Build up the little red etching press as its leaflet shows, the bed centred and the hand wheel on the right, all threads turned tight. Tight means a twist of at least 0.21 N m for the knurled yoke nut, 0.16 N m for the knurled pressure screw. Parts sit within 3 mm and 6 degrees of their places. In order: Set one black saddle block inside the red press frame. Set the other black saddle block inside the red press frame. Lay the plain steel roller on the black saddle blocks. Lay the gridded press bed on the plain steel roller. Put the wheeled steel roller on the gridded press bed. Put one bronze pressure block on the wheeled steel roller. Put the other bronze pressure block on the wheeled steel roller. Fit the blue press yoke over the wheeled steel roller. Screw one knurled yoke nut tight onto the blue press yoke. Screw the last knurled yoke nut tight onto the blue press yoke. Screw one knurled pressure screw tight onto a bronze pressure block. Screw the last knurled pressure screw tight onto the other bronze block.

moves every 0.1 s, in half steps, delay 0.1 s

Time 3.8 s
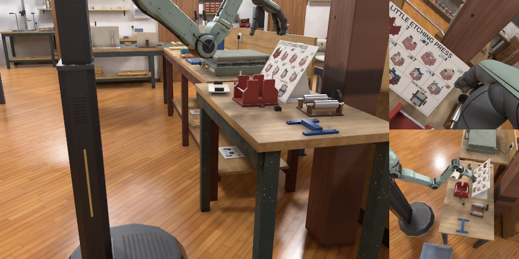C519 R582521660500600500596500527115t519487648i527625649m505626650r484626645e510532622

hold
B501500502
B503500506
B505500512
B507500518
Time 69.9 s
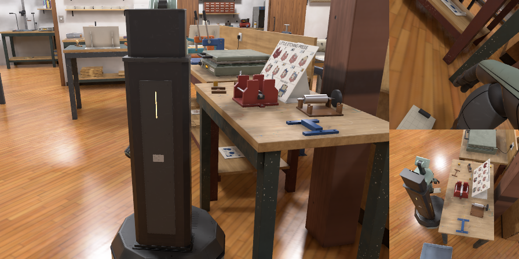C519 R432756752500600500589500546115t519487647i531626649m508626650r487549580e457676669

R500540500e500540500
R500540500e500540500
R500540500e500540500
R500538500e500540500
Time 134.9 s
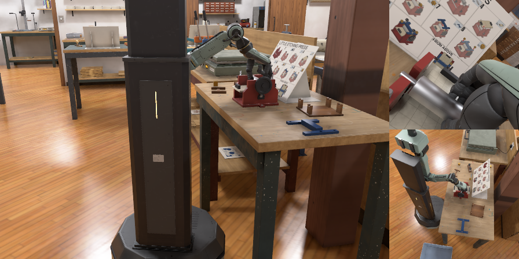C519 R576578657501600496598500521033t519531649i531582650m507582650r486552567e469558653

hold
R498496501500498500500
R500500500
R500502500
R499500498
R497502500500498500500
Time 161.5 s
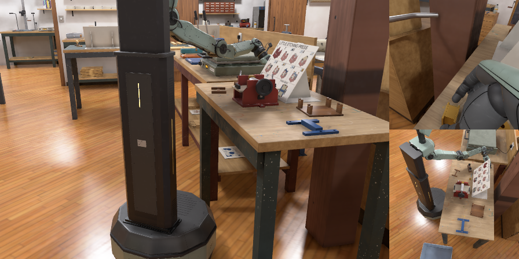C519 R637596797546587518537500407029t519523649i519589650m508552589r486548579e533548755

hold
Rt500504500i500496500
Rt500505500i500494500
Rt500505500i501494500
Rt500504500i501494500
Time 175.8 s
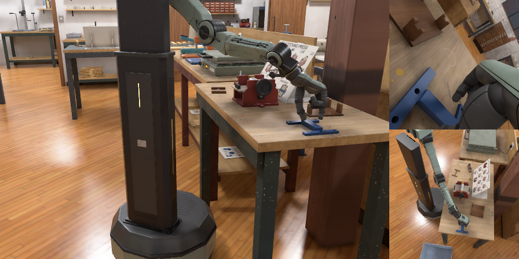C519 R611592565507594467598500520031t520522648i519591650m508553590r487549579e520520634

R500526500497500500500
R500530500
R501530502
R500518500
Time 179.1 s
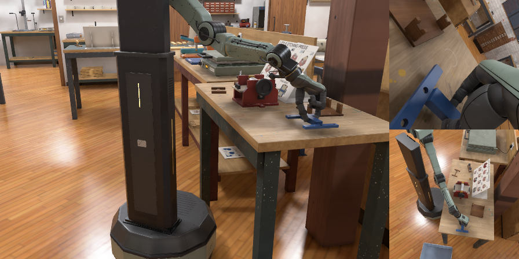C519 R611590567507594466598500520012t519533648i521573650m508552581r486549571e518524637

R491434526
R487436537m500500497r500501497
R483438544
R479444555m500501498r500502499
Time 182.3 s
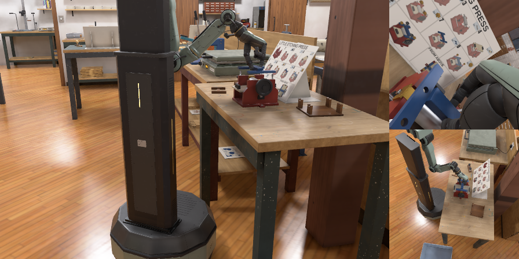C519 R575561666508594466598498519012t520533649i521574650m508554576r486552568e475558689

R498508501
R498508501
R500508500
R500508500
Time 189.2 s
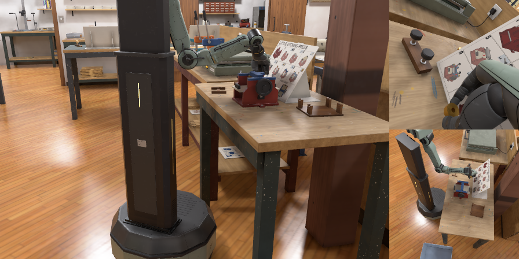C519 R587582718501600499553500585009t520537648i520579650m508552580r487549572e494554691

R504406435501512502500
R506418418501514502500m500501497r500501497
R507436404500514503500
R506452394498514501500
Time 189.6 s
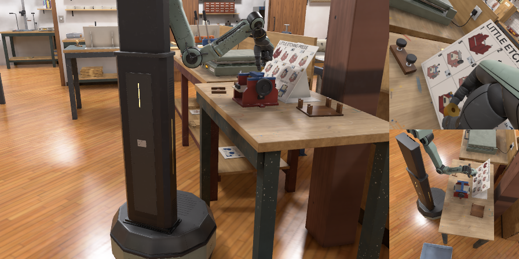C519 R588564701501600500561499579010t520537648i520579650m508553576r487550568e501551686

R508464390498514501500m500501499r500502499
R508470387498512501500
R508474384498512501500
R507478383500512500500
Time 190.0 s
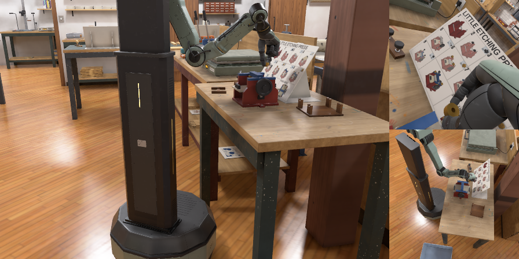C519 R589557677501600500568500573010t520537648i520579650m508554575r486552567e506548676

R506488386500512500500
R507498393498510501500
R506514418498506501500
R503530455498504501500
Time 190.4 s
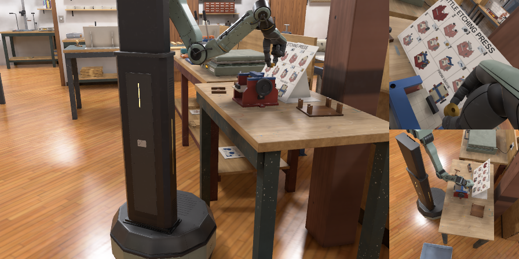C519 R591557654500600501573499568010t520537648i520579650m508554575r486552567e509545666

R501530483
R499516498
hold
R500498500499500498500
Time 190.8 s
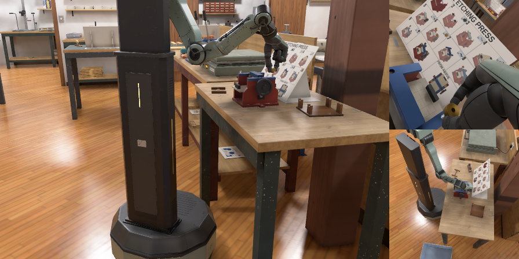C519 R591561652500600500574500567010t520537648i520579650m508554575r486552567e508545666

hold
R499500498500502497500
R496502498503502495500
R496504498503502495500
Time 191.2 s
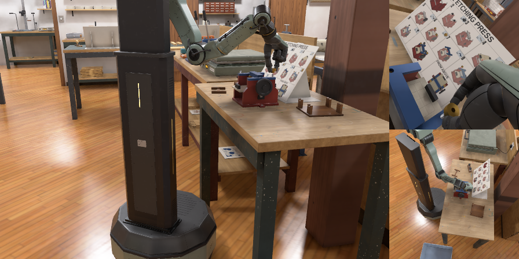C519 R591561652502600501574498567010t520537648i520579650m508554575r486552567e506546666

R499506498
R500508500t500508498i502490497
R501508502
R500508500
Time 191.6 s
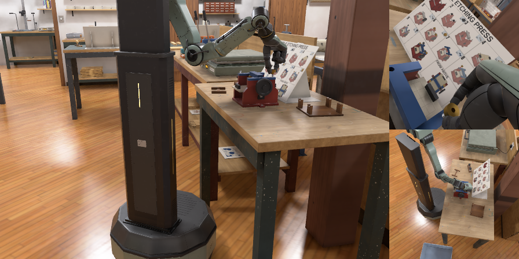C519 R591562651503600501575497566010t520537648i521578650m508554575r486552567e505547666

R500508500
R499508498
R500508500
R500506500
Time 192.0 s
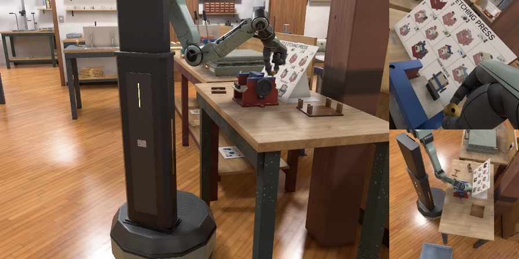C519 R591564651504600501575496566010t520537648i521578650m508554575r486552567e505547667

R498504501
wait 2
Rt500504499i500495499
R499500498t500499500i500499500
Ri500501500
R500500500t500499500
R501500502500500503500t500499500i500500499
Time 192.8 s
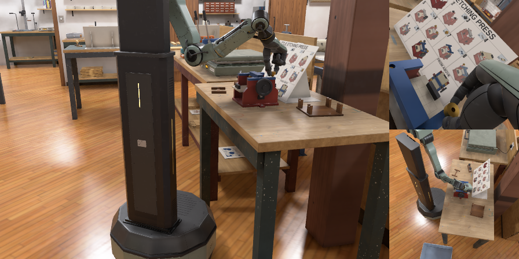C519 R591565651503600501575497566012t519536648i521580650m508554575r486552567e504547667

R498500507498498507500t500499500i500501500
R484500524t500499500
R468498533
R466500500t500499500i500499500m500500501r500499501
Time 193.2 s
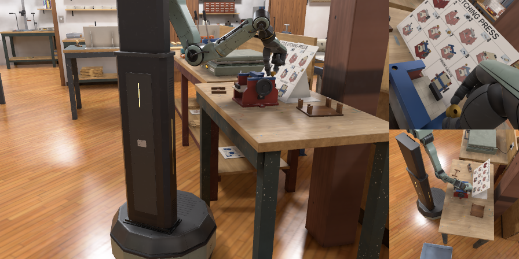C519 R588565655500600501574499567014t519535648i521581650m508554575r486552567e503548669

R482498455t500497500m500499506r500498506
R524500436m500498509r500497508
R563502445i499499500m500498509r500498508
R579500469i497491499m500500506
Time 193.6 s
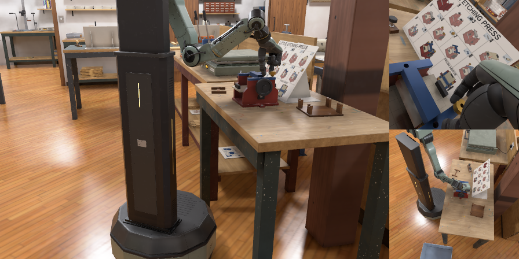C519 R588565649501600501573499568021t519532648i522592651m508552583r487549574e507545664

R558502515i499489498
R513498560t500499500i500498499m499501502r500500502
R467496581i500501500m499500502
R436498561m500500502r500500502
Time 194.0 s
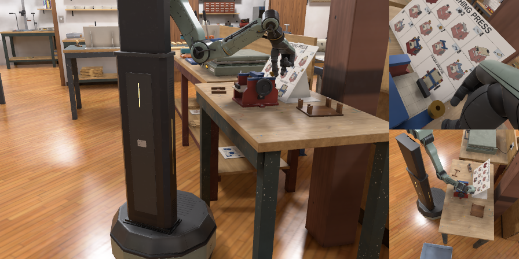C519 R597565653500600500574500567019t513529648i520580649m508553587r487549578e508546668

R424500526t513508501
R451500474t510511500
R486502435t503502500
R528504425t502493501
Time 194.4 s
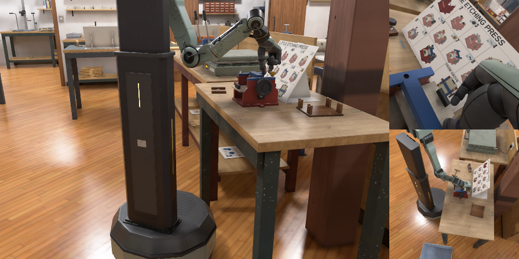C519 R585564654501600500574499567008t521540647i520581650m508552589r487549579e502548668

R561502439t499494501
R573502471t499498500i499491499
R557502520t499499500i500490499
R514498562t499500500i500498500
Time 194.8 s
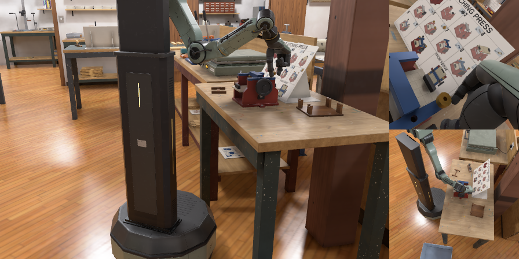C519 R596565646500600501574499567017t520531649i521582650m508552589r487549579e511543664

R469496580i499500500
R436498558m500500501
R426500525t512509500
R451500474t508511499
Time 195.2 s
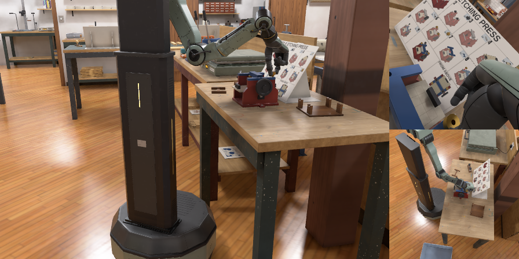C519 R589565658501600500574499567021t517527649i520581650m508552589r487549579e502549671

R486502435t503502500
R529504427t502493502
R561502439t500495501
R572502469t499498500i499491498
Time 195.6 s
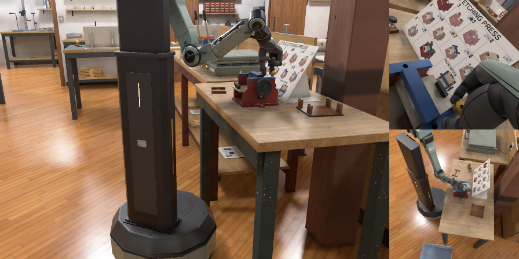C519 R589565649501600501573499568020t521533649i521592651m508552590r487549579e507545664

R557502520i500491498
R514498562i500498500
R469496580
R436498558i500501500
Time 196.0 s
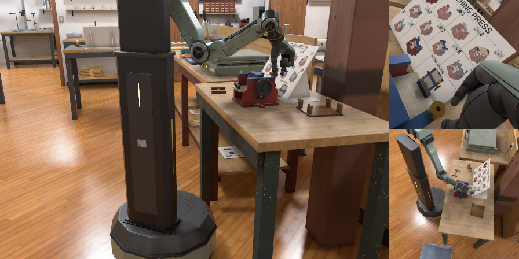C519 R597565653500600500574500567020t513528648i520580650m508552590r487549579e508546668

R426500525t512509500
R449500475t509511499
R486502435t503502500
R529504427t502493502
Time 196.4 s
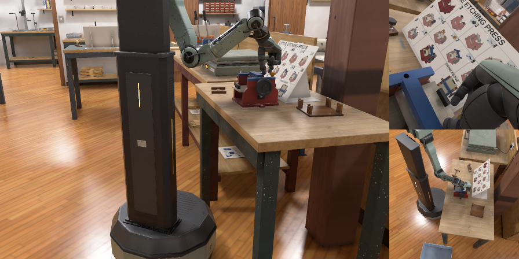C519 R585564654501600500574499567007t520541646i520581650m508552590r487549579e502548668

R561502439t499494502
R573502468497504500500i498491499
R557502520t499499500i500491499
R514498562i500498500
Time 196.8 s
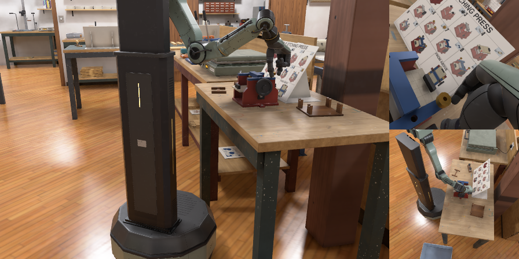C519 R596565646500600501574499567017t520531649i520582650m508552590r487549579e511543664

R469496580
R436498558i500501500
R426500525t512509500
R449500475t508511499
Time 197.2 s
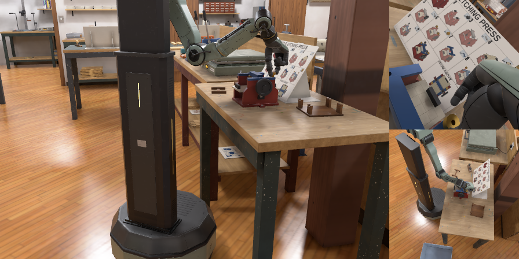C519 R589565658501600500574499567021t517527649i520581650m508552590r487549579e502549671

R486502435t503501500
R528506425
R561502439t499494501
R573502471i498490499
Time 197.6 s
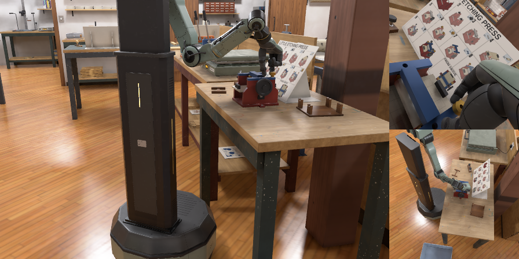C519 R589565649501600501574499568021t521533648i521592651m508552590r487549579e507545664

R557502520t499499500i500490499
R514498562i500498500
R469496580
R436498558
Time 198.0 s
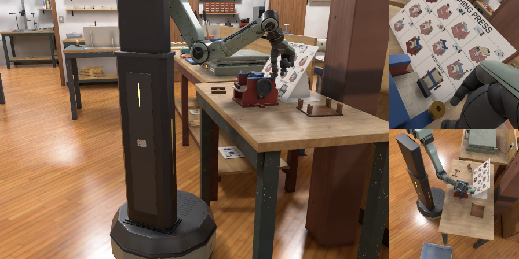C519 R597565653500600500575500567020t513527648i520580650m508552590r487549579e508546668

R425500523t513509500
R449500475t509511499
R485502437t504503500
R529504427t503498501
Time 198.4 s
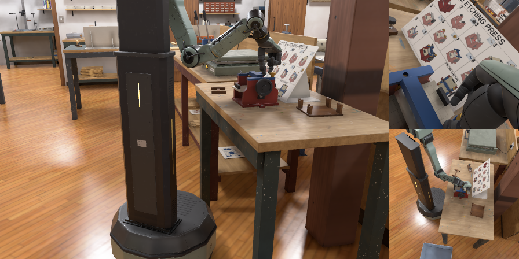C519 R584565654501600500574499567014t520534648i520580650m508552590r487549579e501549668

R565500441t499498501
R579500469t498499500
R558502515i499490498
R513498560i499498500
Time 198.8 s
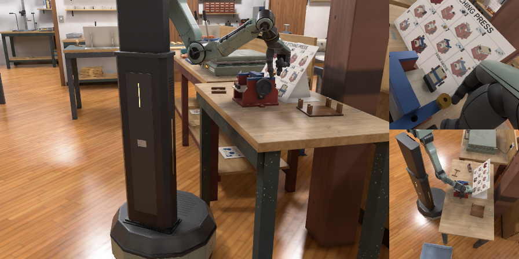C519 R596566646500600501574499567016t520532649i520581650m508552590r487549579e511543664

R467496581
R436498561i500501500
R426500530t513508501
R453500509t510512500
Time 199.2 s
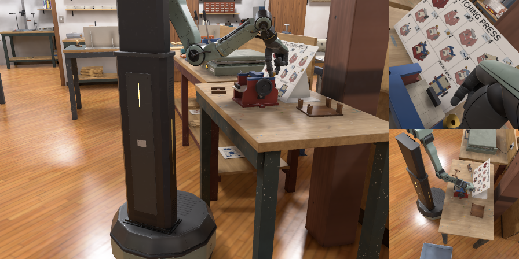C519 R589565658501600500574499567021t516527649i520581650m508552590r487549579e501549671

R484502500t504502500
Rt504496500
Rt503494501
R496502493t503492501
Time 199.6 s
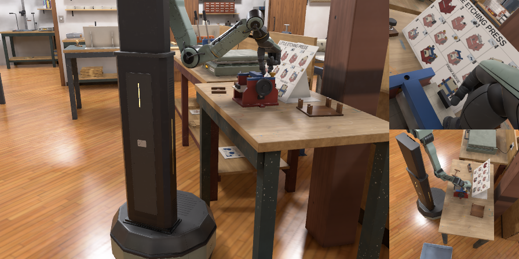C519 R585565659501600500574499567011t519537647i520581650m508552590r487549579e500550672

R494502463t503491502
R496504432t502489502
R527504424t501486503
R561502439t499496501
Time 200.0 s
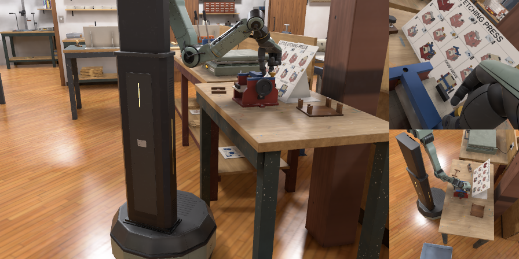C519 R585565651500600501574499567020t522530649i522585650m508552590r487549579e504547666

R576502471t498502500i497490499
R558502521t498504500i500489499
R514498562i500498500
R468496579
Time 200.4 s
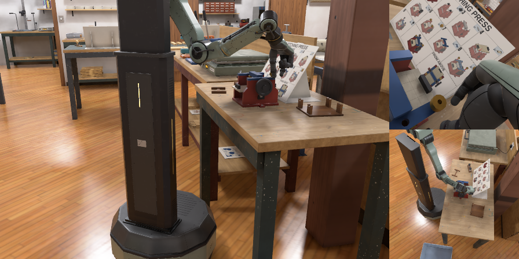C519 R598566649500600501574500567017t520530649i520580650m508552590r487549579e510544666

R436498558t500501499
R426500525t512509499i500501500
R451500474t509511499
R486502435t504502500
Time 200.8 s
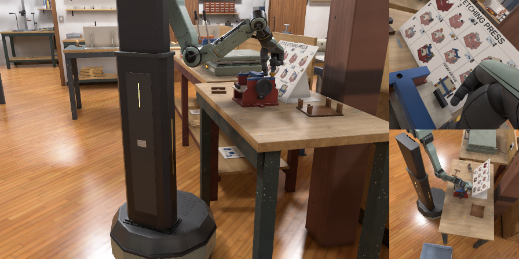C519 R586565658502600500574499567014t516534648i520581650m508552590r487549579e501549670

R526504427t504496501
R562500441t499498501
R574500470
R558502518i499490498
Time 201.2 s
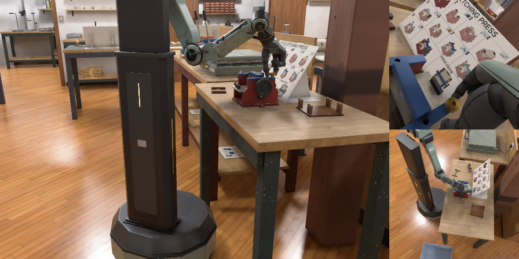C519 R593565646500600501574499567018t521532649i520584651m508552590r487549579e509544663

R514500562t499500500i499498500
R469496580
R436496558i500501500
R424498526t513508500
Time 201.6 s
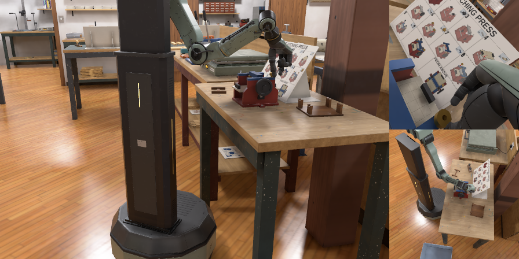C519 R593566656501600500575500567028t507520649i520581650m508552590r487549579e504548670

R449500475t510512499
R486504435t504502499
R526504427t504495501
R562500441t499497500
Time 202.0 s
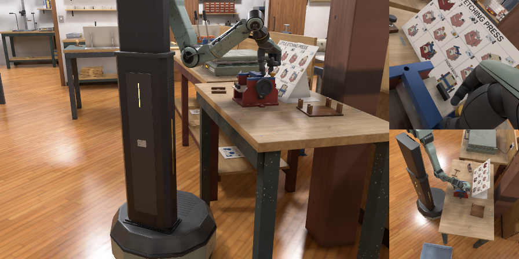C519 R585566651501600501574499568016t521533648i522584650m508552590r487549579e503547666

R574500470i499491499
R558502518i499491499
R514500562i499498500
R469496580
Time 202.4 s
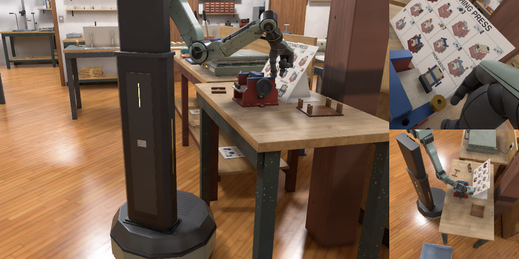C519 R598566649500600501574499567016t520532648i520580650m508552590r487549579e510544666

R436496558i500501500
R422500526t513507501
R446502478t513512500
R485502437t505502500
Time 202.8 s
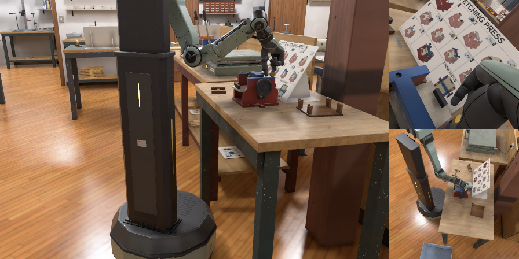C519 R586565657502600500574499567013t516534648i520581650m508552590r487549579e500549670

R526504427
R562500441t499497501
R582500466i496499500
R574504502t498499500i496490498
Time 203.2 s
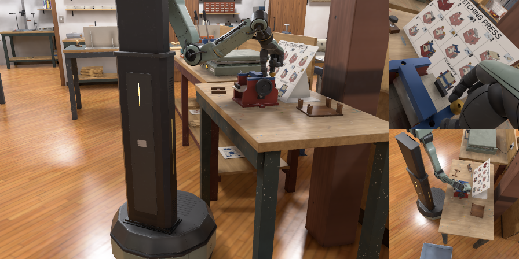C519 R591565647501600500573499568019t521532649i521587651m508552590r487549579e509544663

R522504553
R468494579i499499500
R430494563
R421496531t512503501
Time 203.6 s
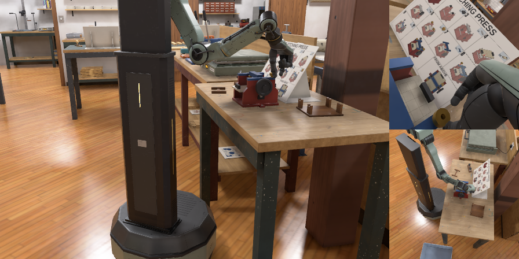C519 R594566655501600500575500567021t501526647i520581650m508552590r487549579e505548669

R468498491t518510501
R526502454t506504500
R534504460
R515502484t500499500
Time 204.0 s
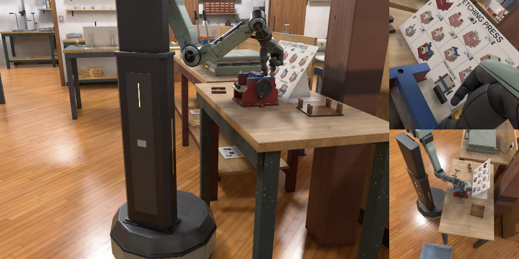C519 R590566653501600500574499567015t521532649i520581650m508552590r487549579e505547667

R499498498
hold
Rt499499500
hold
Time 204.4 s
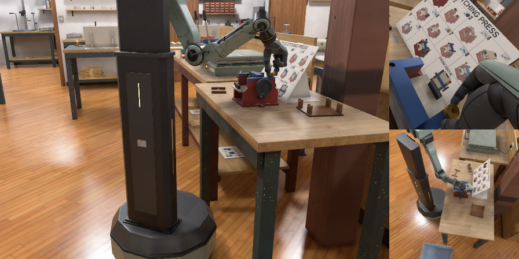C519 R591566652501600500575499567016t520532649i520581650m508552590r487549579e505547667

R505504496
hold
hold
R498498501
